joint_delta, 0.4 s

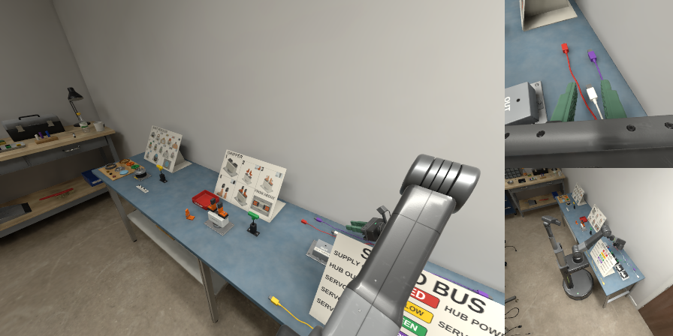R joints 12 59 69 67 68 58, 661 39 106, 26 82 -52, 95 -30 0, 31. Torso joints 538. Base. Camera -93 52 755, 71 50 -50, 58 -82 0

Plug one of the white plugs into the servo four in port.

R478520489511485498500 B500500500
